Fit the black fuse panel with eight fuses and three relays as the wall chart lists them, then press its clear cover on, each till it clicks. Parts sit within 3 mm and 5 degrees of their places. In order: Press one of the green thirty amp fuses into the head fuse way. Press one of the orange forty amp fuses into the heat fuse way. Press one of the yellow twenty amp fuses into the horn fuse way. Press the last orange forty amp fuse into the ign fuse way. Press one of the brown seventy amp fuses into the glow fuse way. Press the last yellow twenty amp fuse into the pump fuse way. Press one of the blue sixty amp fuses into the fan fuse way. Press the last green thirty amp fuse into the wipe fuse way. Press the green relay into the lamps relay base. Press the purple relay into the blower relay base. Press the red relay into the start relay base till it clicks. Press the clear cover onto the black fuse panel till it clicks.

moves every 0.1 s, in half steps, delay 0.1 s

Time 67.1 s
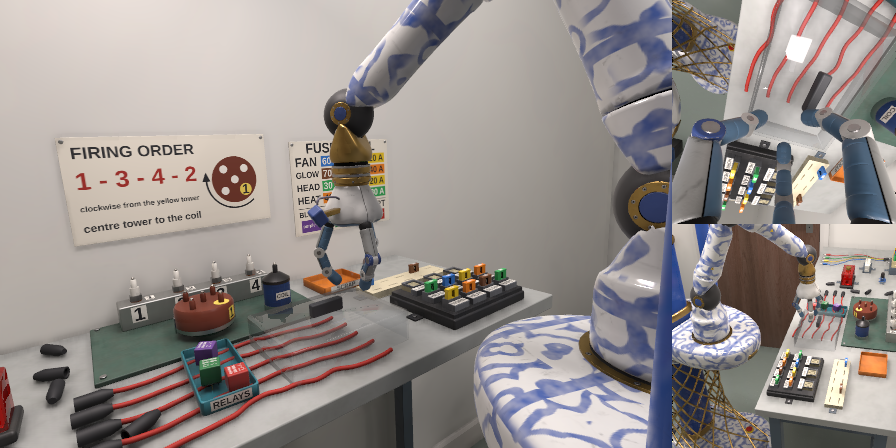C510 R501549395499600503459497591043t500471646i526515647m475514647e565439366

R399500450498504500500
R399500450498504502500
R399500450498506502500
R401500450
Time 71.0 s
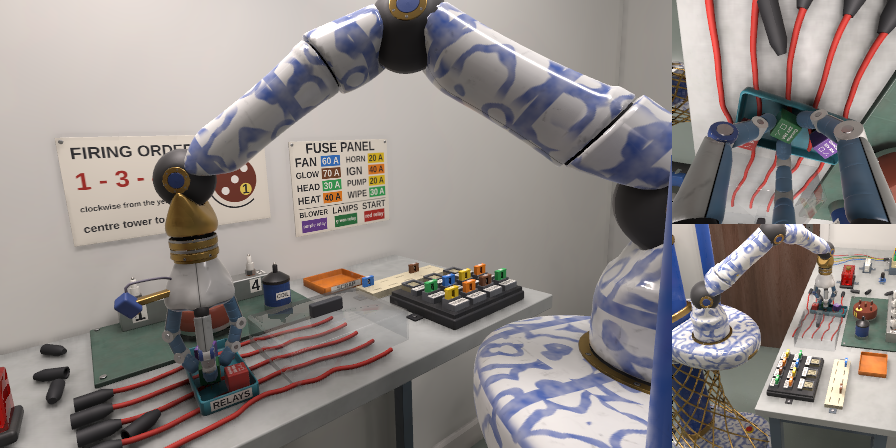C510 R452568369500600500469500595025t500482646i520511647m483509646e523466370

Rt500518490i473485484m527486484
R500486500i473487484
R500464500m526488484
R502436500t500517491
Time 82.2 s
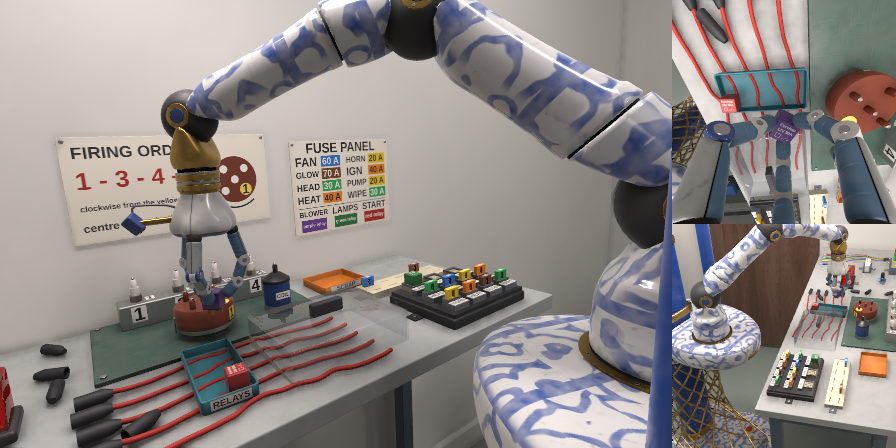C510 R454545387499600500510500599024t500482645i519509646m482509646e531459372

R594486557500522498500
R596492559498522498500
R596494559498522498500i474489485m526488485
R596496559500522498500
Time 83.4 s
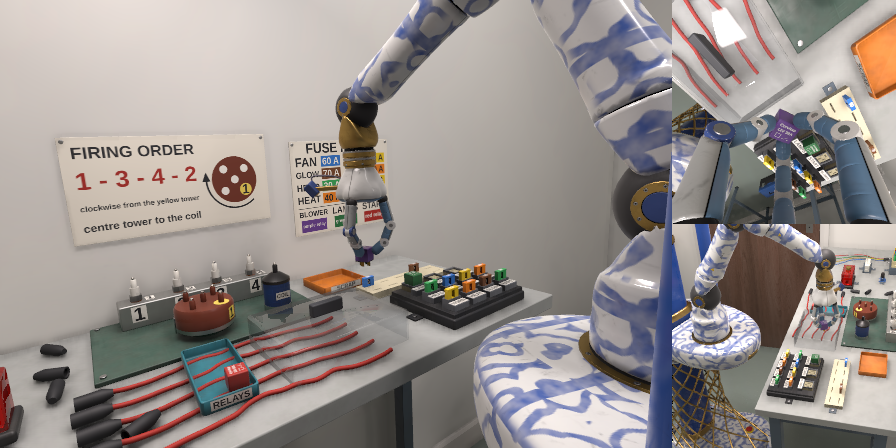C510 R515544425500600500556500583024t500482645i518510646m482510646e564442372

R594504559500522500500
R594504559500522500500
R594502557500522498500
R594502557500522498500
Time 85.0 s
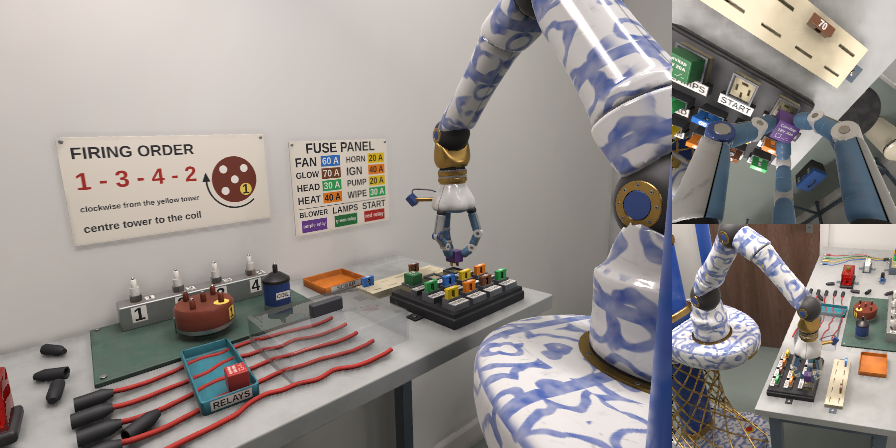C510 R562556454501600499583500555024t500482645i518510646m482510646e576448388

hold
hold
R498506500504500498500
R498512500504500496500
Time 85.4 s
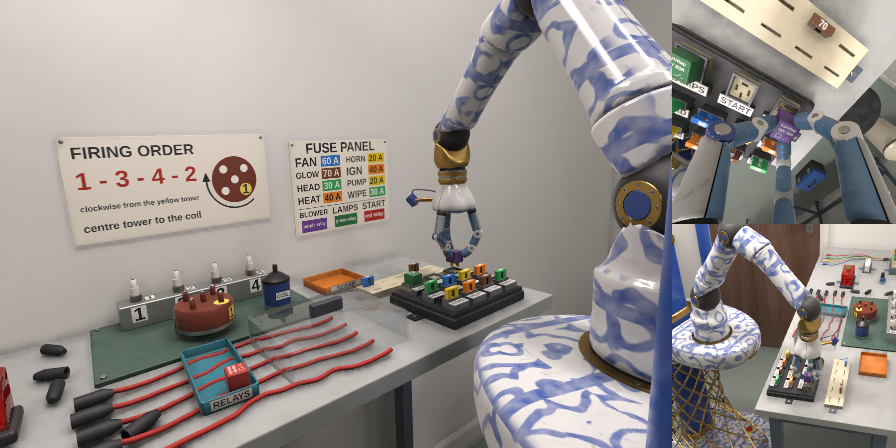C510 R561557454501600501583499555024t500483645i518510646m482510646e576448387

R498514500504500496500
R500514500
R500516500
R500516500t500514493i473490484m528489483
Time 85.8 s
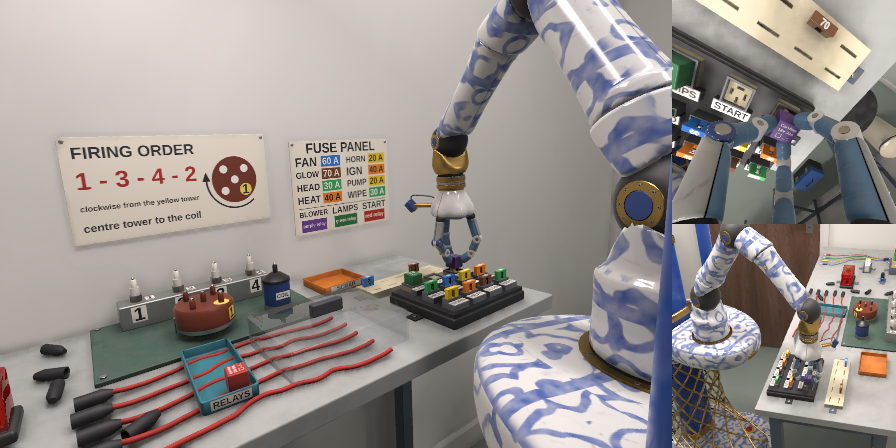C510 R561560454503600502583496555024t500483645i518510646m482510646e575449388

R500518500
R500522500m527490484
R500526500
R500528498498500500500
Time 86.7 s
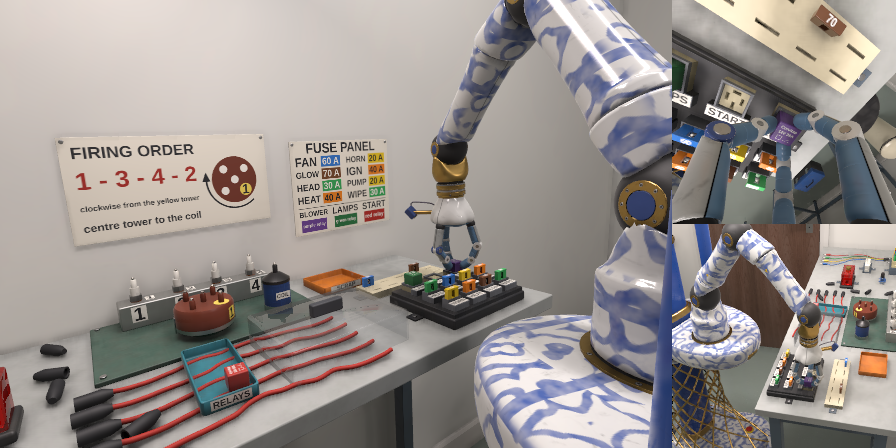C510 R561563453503600503583496555023t500484644i518510645m481510645e574450390

R500504500t500500501i499500500m501500500
R500504500t500499500i500501500m500501500
R500504500t500498500i501501500m499501500
Ri501501500m499501500
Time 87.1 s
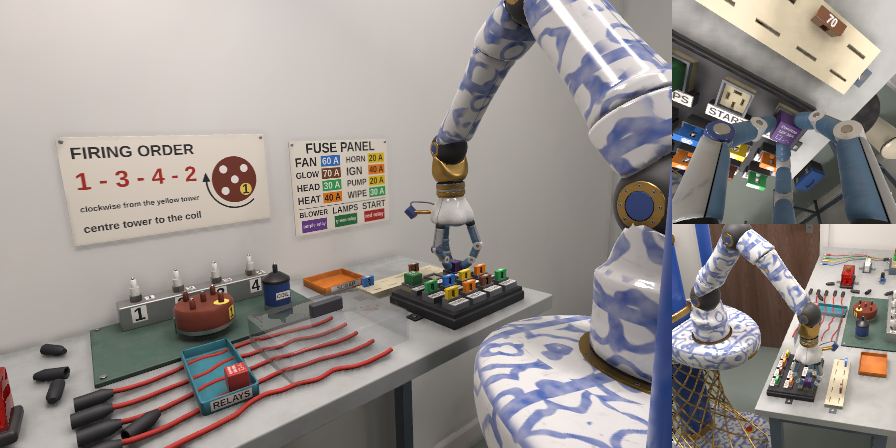C510 R561563453503600502583497555027t500482644i520511646m479511646e574450390

R502498500t500497500i502501500m498501500
R502478500t500492501i505503500m496503500
R498458498t500491502i505504501m495504501
R489442491500496500500i504503501m497503501
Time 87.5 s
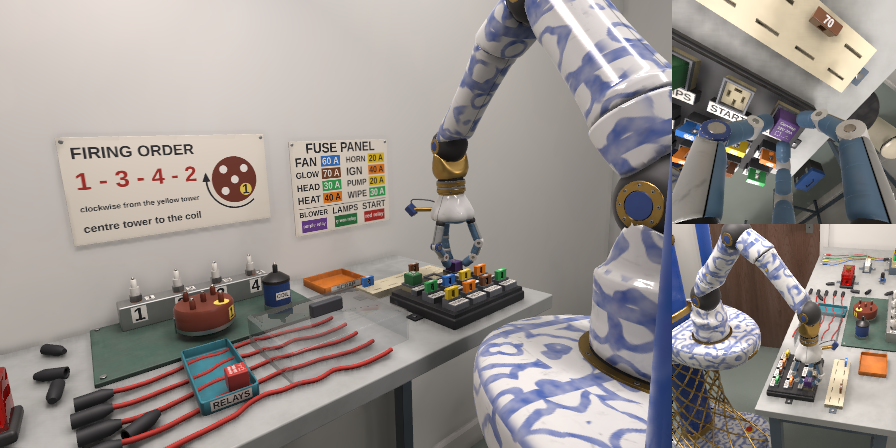C510 R561559453503600502583497555037t500475645i524513646m476513646e574448388

R477438480500492500500
R453454458498488500500
R430476439498486500500t500499500
R419492428498484500500
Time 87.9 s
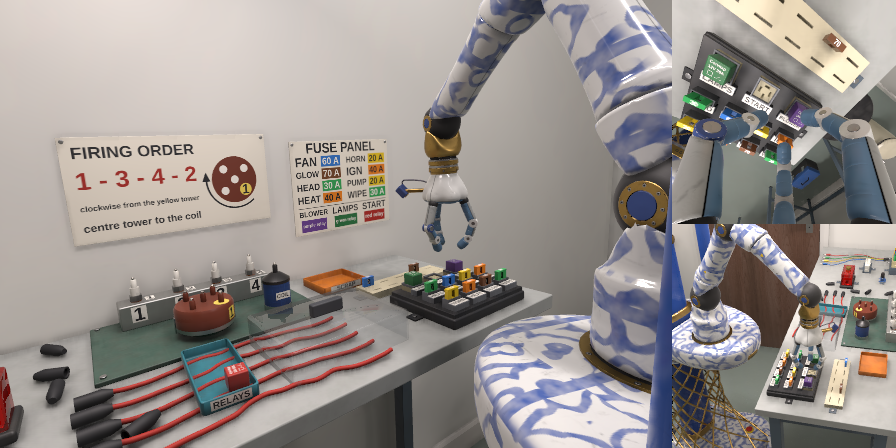C510 R552549445503600502579497562042t500471646i526515646m475515647e573443379

R418498424498484502500
R417500426498484502500
R415500425498484502500
R415500425498484500500
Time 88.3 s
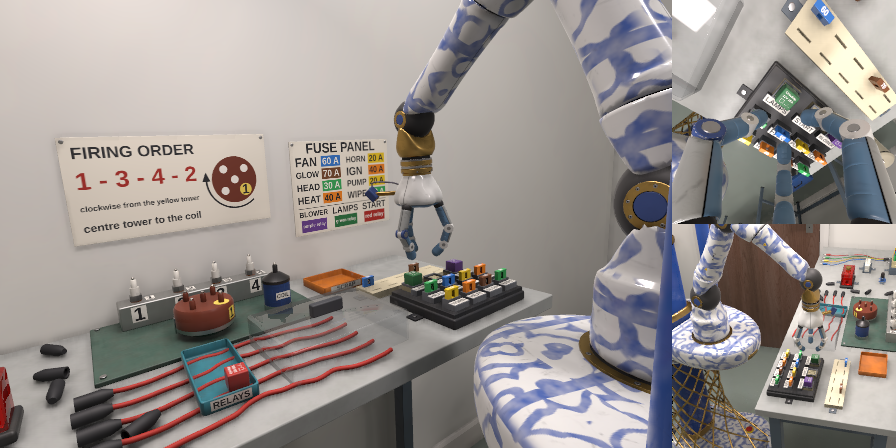C510 R534549429502600502571497571043t500471646i526515646m475515647e569440371

R417500426498484500500
R417500426498484502500
R415500425498486502500
R417500426498486502500
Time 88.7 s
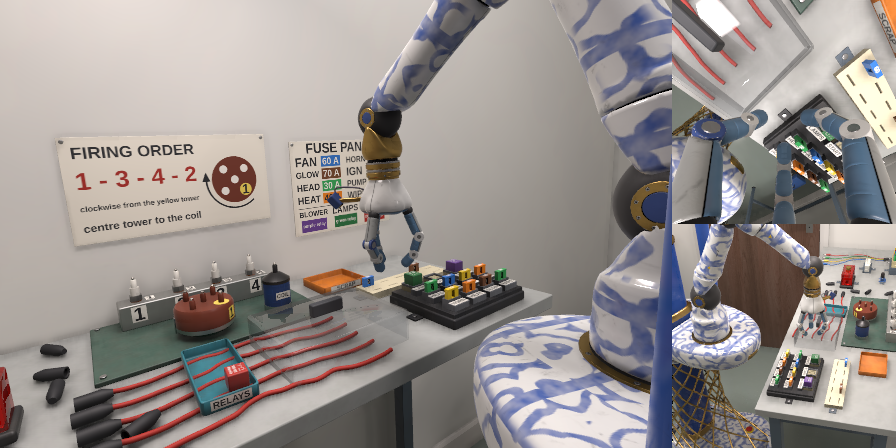C510 R518549415502600501563498578043t500471646i526515646m475515647e565440367

R417500426500484502500
R415500425500484502500
R415500425498484502500
R417500426498484502500
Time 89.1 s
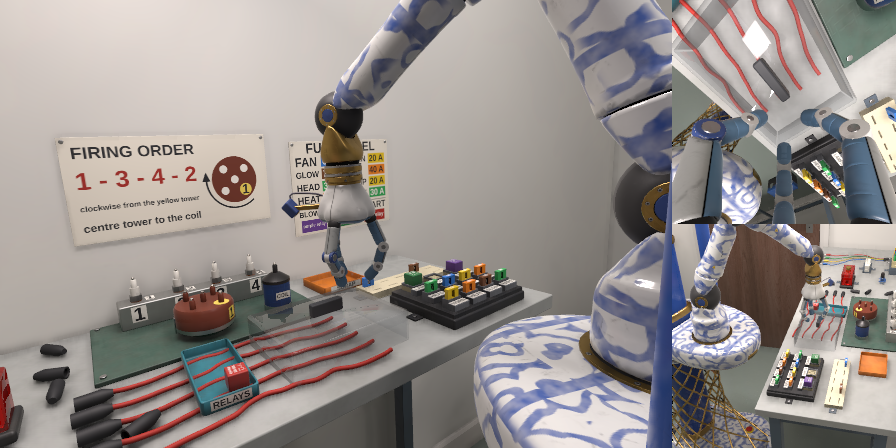C510 R498549397501600501553498585043t500471646i526515646m475515647e557441365

R417500426498484502500e462516503
R415500425500484502500
R415502427500484502500
R415500425500484502500
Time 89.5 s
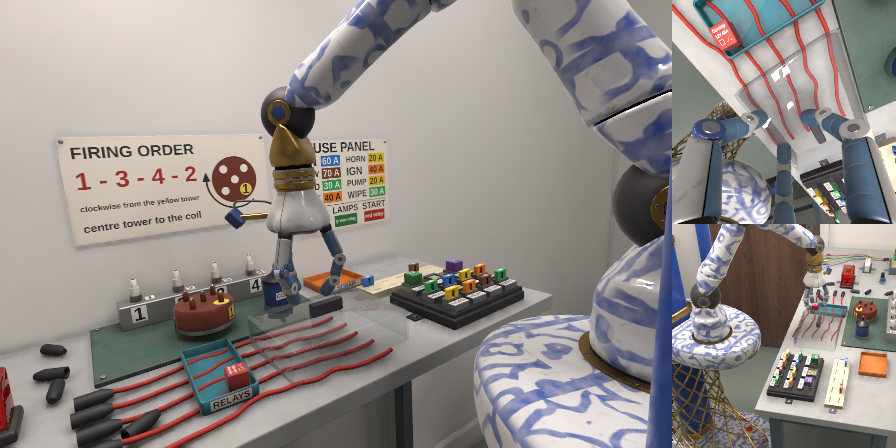C510 R480549381501600501542499591043t500471646i526515646m475515647e547445364

R417502426498484502500
R425512432498486502500
R436524443500488502500
R463534465500490502500
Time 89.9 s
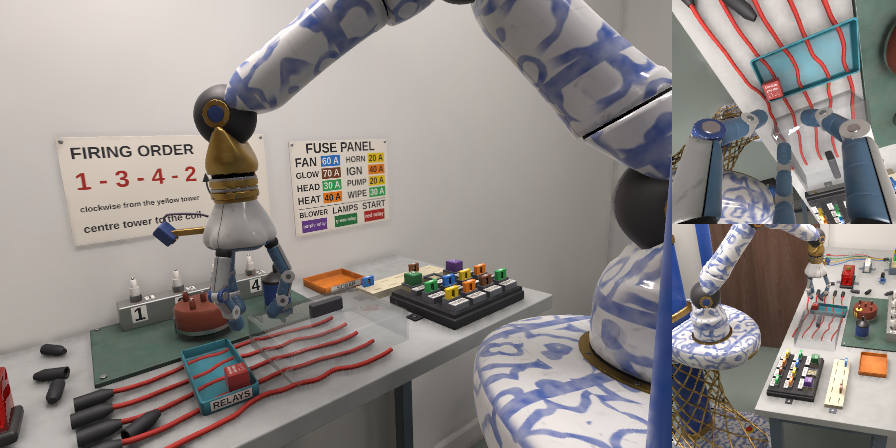C510 R464552366501600500533500595043t500471646i526515646m475515647e536452362

R485540485500492502500
R498534498
R500522500
R502512500
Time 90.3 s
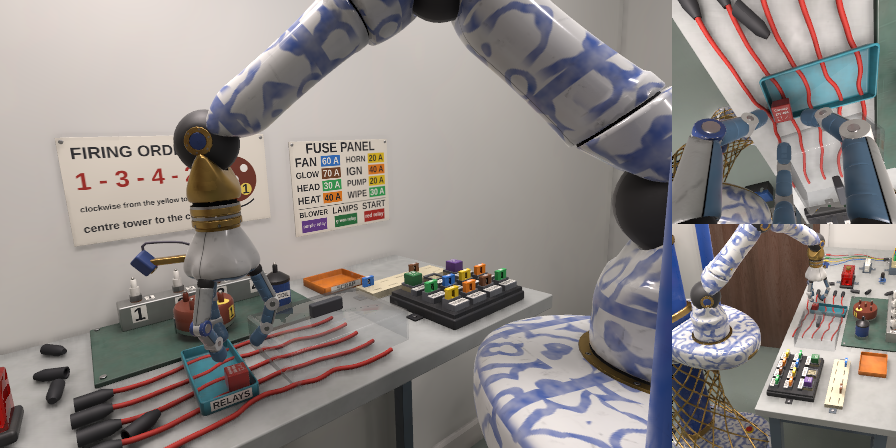C510 R462559364500600500529500596043t500471646i526515646m475515647e532455363

hold
R500502502
hold
hold
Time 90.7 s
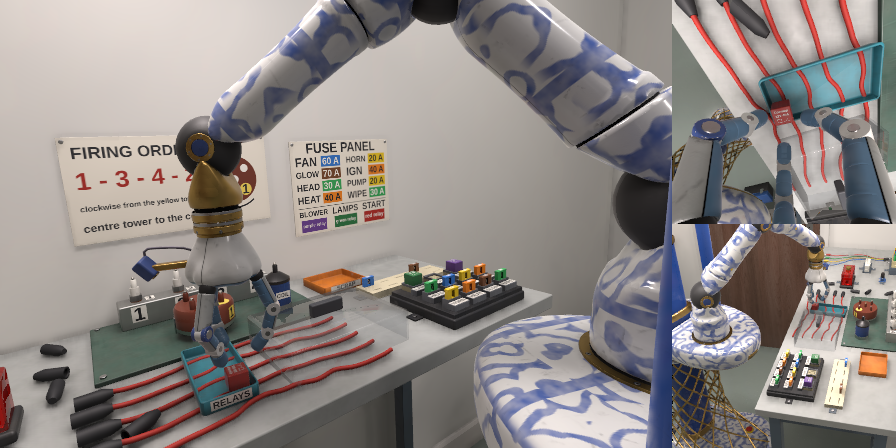C510 R462559364500600500529500596043t500471646i526515647m475515647e532455363

hold
R500514494
R501530490500502500500
R501536492
R500530498
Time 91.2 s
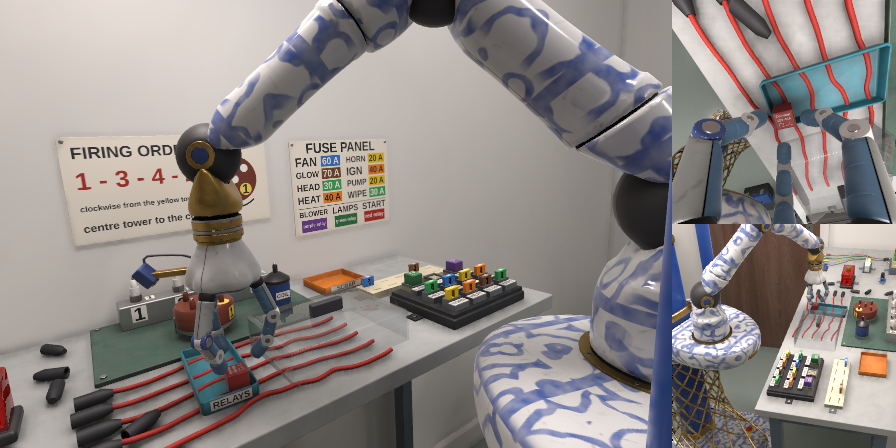C510 R461564363500600500530500595043t500471646i526515647m475515647e529457363

R500520500
R500512500
hold
R502502500
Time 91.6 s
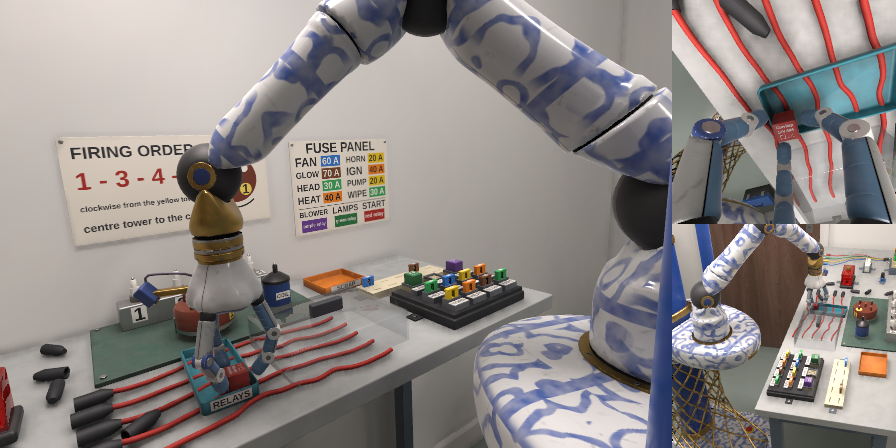C510 R461568363500600500530500595043t500471646i526515647m475515647e528458363

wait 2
Rt500502500i498499500m502499500
Rt500504500i496498500m504497500
Rt500504500
Rt500504500i496498500m504497500
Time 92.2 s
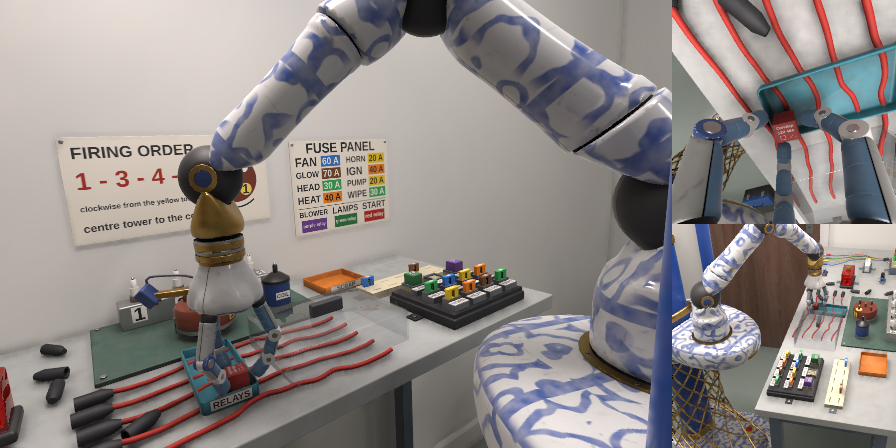C510 R462568363500600500530500595038t500473646i524514647m477513647e528458363

Rt500504500i496498500m504498500
Rt500504500i496498500m504498500
Rt500504500i496497500m504498500
Rt500503499i495497498m505497498
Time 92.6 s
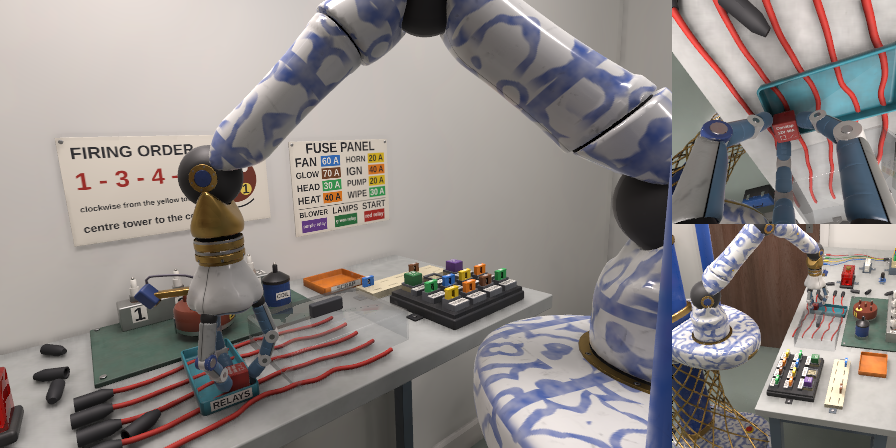C510 R462568363500600500530500595030t500477647i520512647m480511647e528458363

Rt500510495i486491492m515492492
Rt500518491i477486486m523487486
R500496500t500520490i476486485m524486485
R500476500
R500452500500502500500
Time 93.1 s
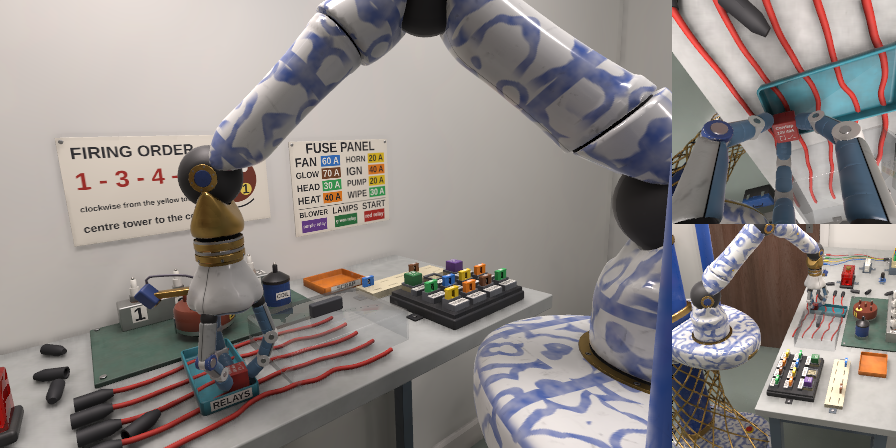C510 R462567363500600500530500595026t500479646i518511646m482510646e529457363

R502424502500512500500
R509406509500522500500t500513494i484489491m516491491
R530416528500528500500t500514494i483488491m517491491
R552438550500532500500t500516493i481487489m519489489e558462504
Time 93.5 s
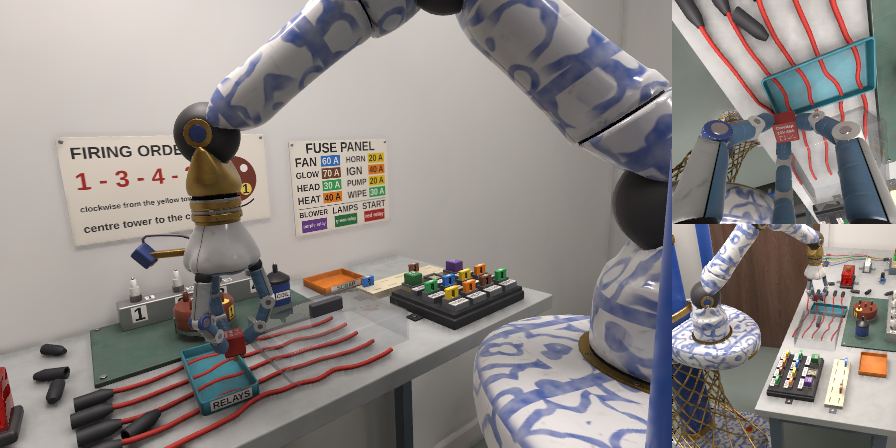C510 R463550364499600500540500592026t500478646i518511646m482510646e537450360

R569464567500536500500t500518491i478486487m522488487
R580480576498536498500t500519490i477485485m523487486
R584490579498536498500
R584494581500536498500t500519491i477485486
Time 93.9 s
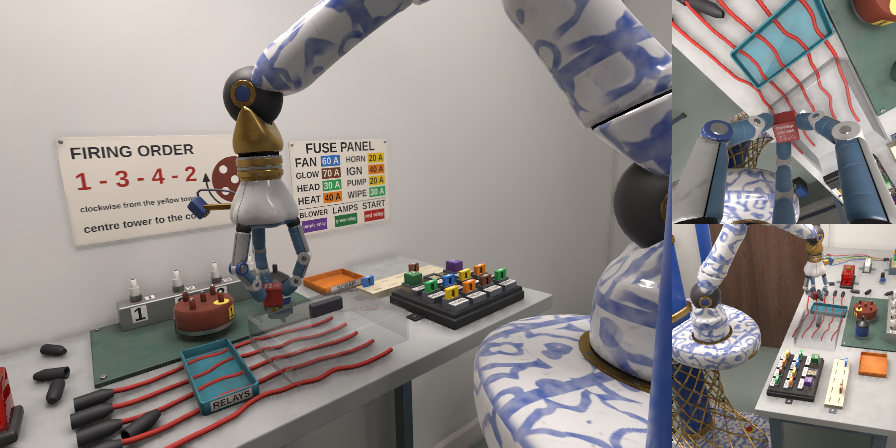C510 R478543379500600499562501578026t500479646i518511646m483510646e550443362

R584496581500536498500
R584498579500536500500
R582500578502536500500t500517492i480486487m520488488
R582500578502536498500t500513494i485488491m515491492
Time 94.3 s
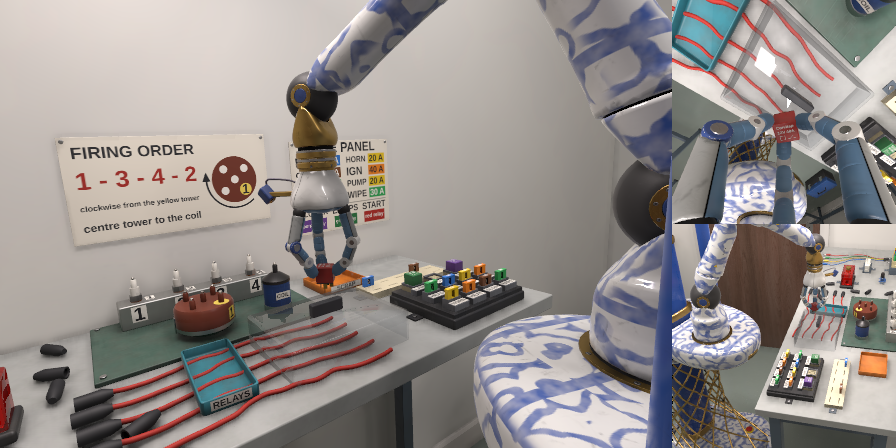C510 R494543394499600499579501562026t500479646i518511646m483510646e557440362

R582500578500536498500
R584502579500536498500
R584504579500536498500t500514493i483488490m516490491
R584504579500536498500t500517492i481487488m519489489
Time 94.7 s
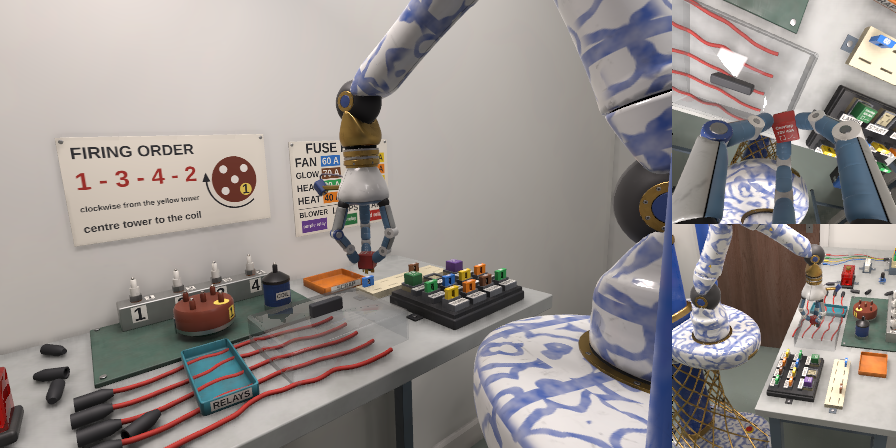C510 R512543411499600500592501538026t500478646i519511646m482510646e563439363

R582504578502536500500t500519491i478486486m521487487
R582504578502536500500i478485486m522487487
R584504579500536498500
R582506578500536498500
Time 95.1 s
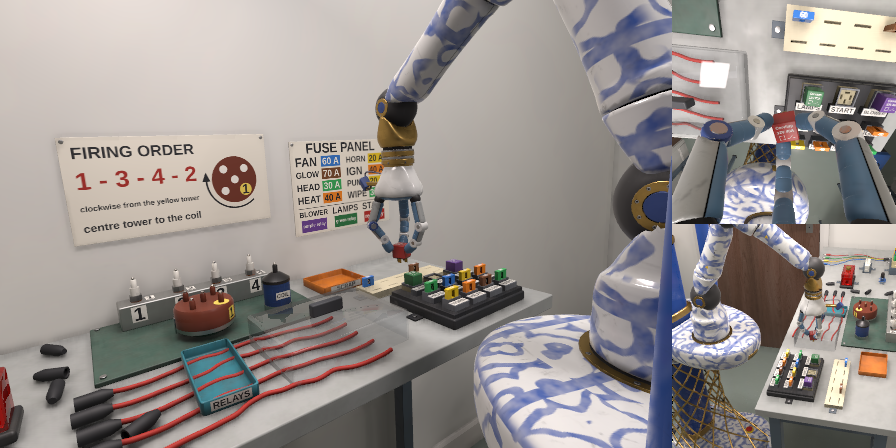C510 R529544428499600500599501512026t500478646i518511646m482509646e567440368

R575516572502534498500
R564526559502530498500
R539536537502522500500
R515542515502512500500
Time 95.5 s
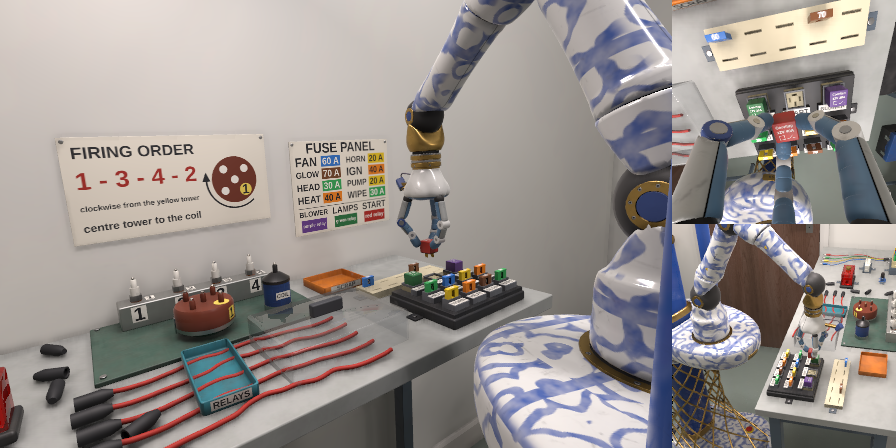C510 R547549444500600499599500485026t500478646i518511646m483509645e568444379

R502536502
R500524498500502498500
R500514498t500514494i485488491m515491492
Ri485488492m514491493
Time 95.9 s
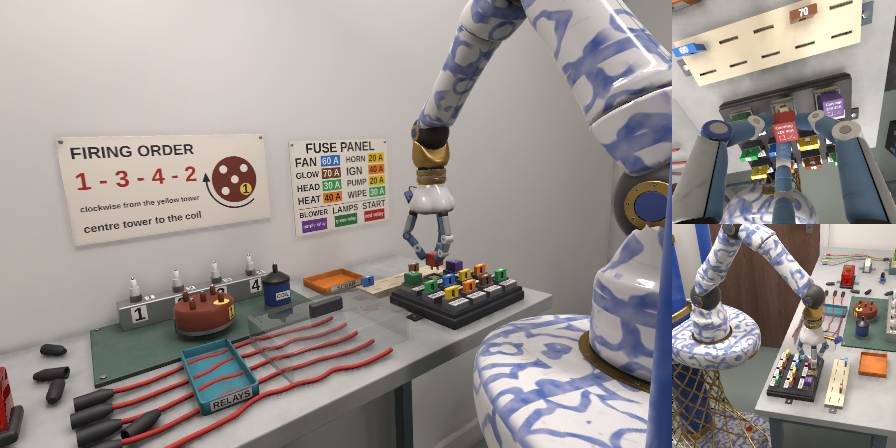C510 R548556445500600500598500481026t500478646i518511646m483509645e567446381

R500502500
R500500500
hold
hold
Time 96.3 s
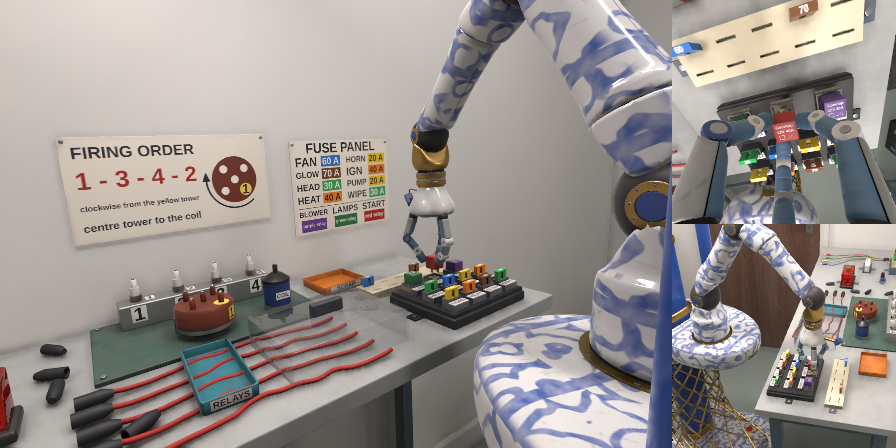C510 R548556445500600500598500481027t500478646i519510646m482510646e567446382

R500504500502496502500
R500512498502494504500
R500514498
R500516498
R502516500
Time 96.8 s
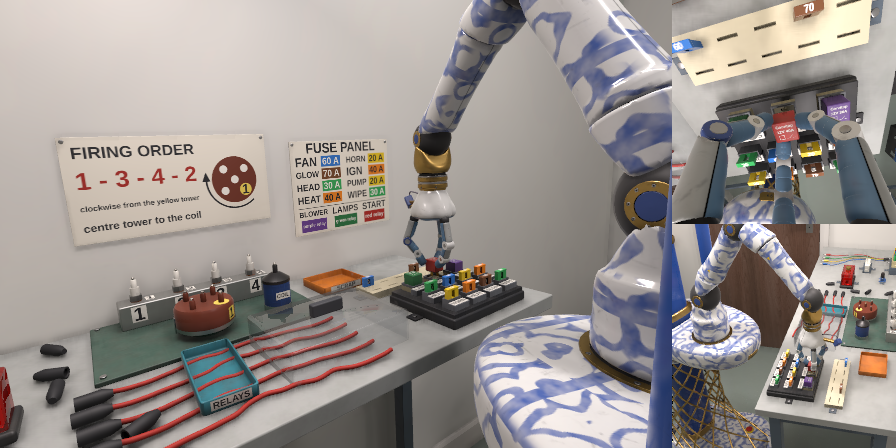C510 R548559445499600501599501484027t500478646i519510646m482510646e567446382

R502516500
R500518500
R500522500t500516493i483487490m517490491
R500526500t500518491i481485488m519488489
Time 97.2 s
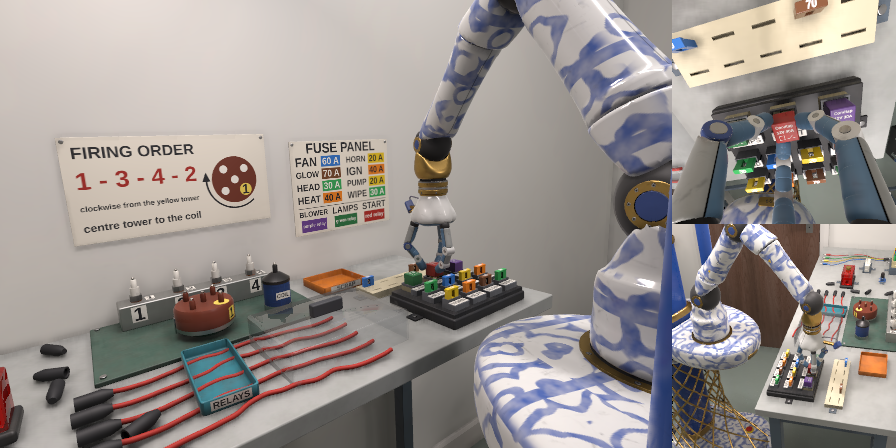C510 R548561445498600501599502484026t500478646i519510646m483509645e566447384

R502528498t500520491i476487486m523488486
R502528498
Rt500520491m522489488
Ri476488487m520489489
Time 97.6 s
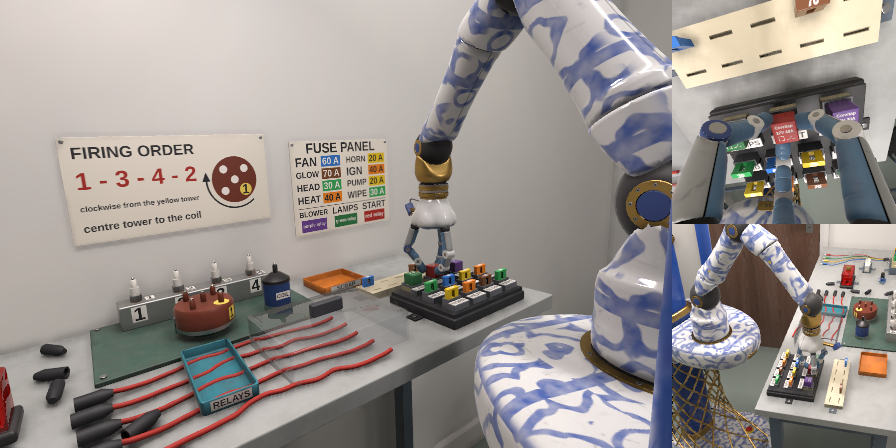C510 R548562444498600501599502484025t500478646i519510645m485508643e566447384

hold
R500522502t500515494i481490492m515492493
R500512502t500505498i493496498m506497498
R500504502t500499500i500500501m500500501
R500504502t500499500i501500500m499501500
Rt500498500i501500500m499501500
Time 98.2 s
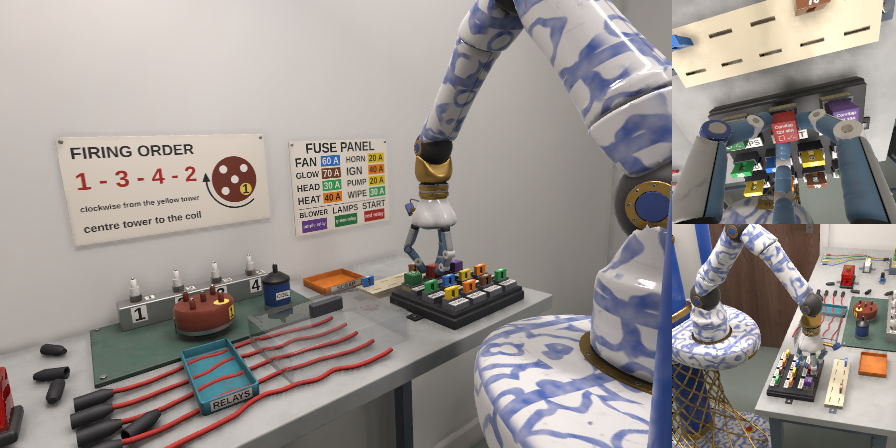C510 R548562444499600501599502484027t500476646i521511646m484508644e566447384

Rt500498500i501500500m498501500
R500498500t500497500i502501500m498501500
R500484500m498501500
R500472500e513490489
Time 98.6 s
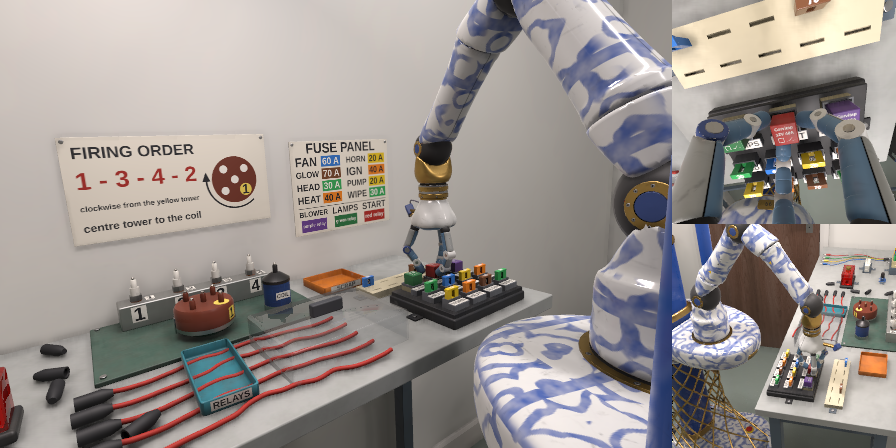C510 R548563445499600501599501484031t500474646i522511646m482510644e566448384

R508470501500500498500
R520476500t500499500i501501500m497502501
R533488494498500498500i502502500m496503502
R541500493t500499501i502502501m495503503
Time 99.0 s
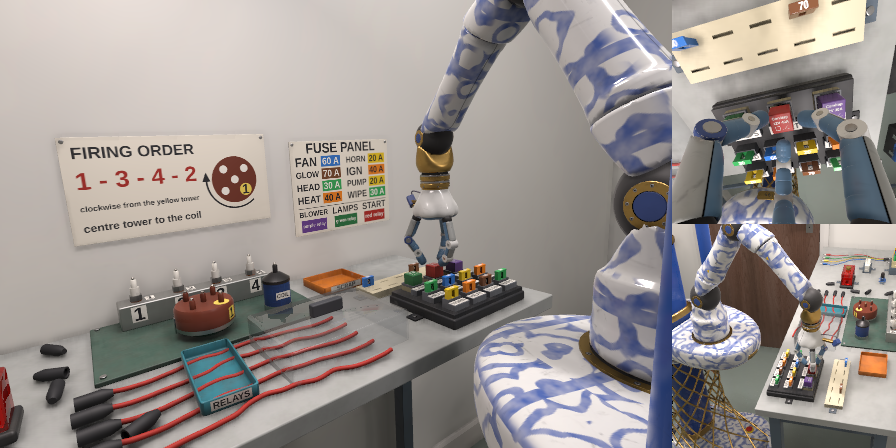C510 R550557444500600501599501484035t500472646i523512646m480511644e569445381

R528510496t500499501m496503502
R508518499i501501501
R496526502t500499500
R494536502
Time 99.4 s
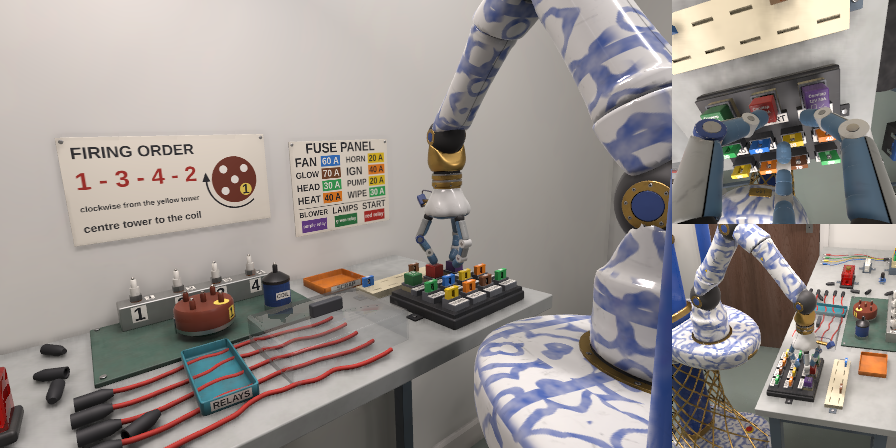C510 R555558444499600501599501484040t500474645i525514647m475514646e570445381

R498534502t500494503
Rt500490505
Rt500490506
R502522500t500488506
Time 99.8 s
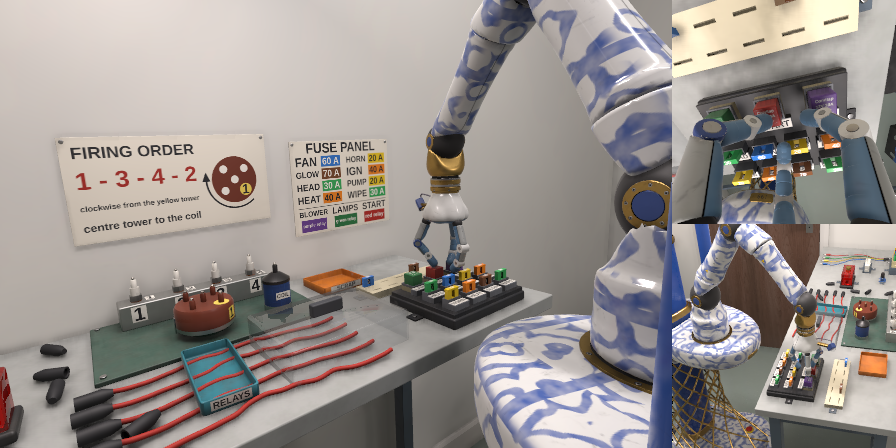C510 R554560444498600501599502484038t500477643i525514647m475514646e570446382

R502516500t500492505i500501500
R502490500t500495503i495498499m504497499
R498460500498494496500t500501500i489494496m510494496
R484438493500472496500t500499501i500501500m500500501
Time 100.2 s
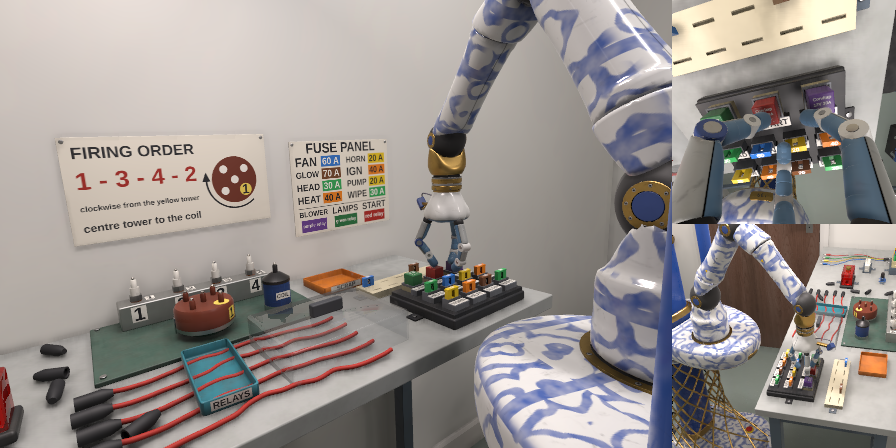C510 R554559444498600500599502484040t500473646i524514647m475514646e571445382

R471436480500450498500i503502501m497502501
R456456471498438498500
R443478462498436500500
R435492457500434500500
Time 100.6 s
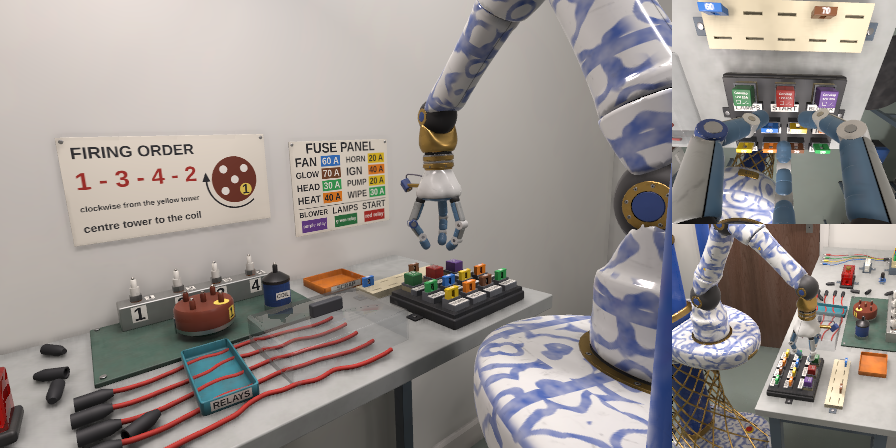C510 R547546439500600500598500521039t500472647i523514646m476514646e571441373

R435498455500434500500
R437500457498434500500
R437502457498434500500
R435502455498434500500
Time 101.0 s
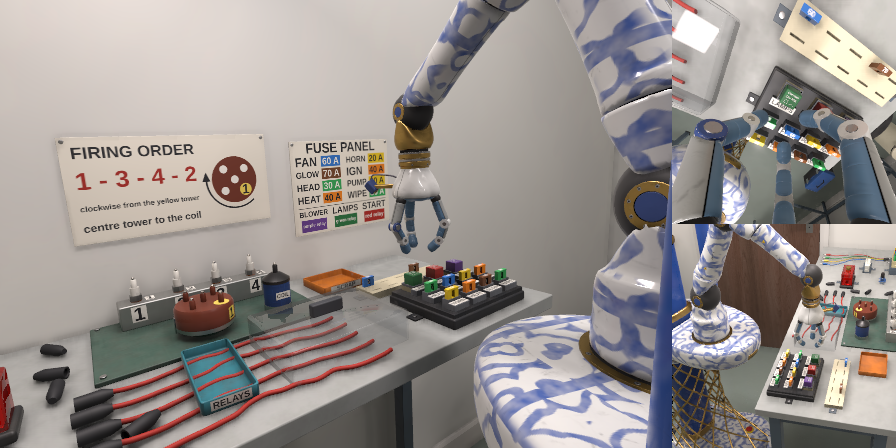C510 R533546430500600500576500565040t500472647i524514647m475514646e569440370

R435500455500434500500
R437500457500434502500
R435500457498434502500
R435500457498434500500
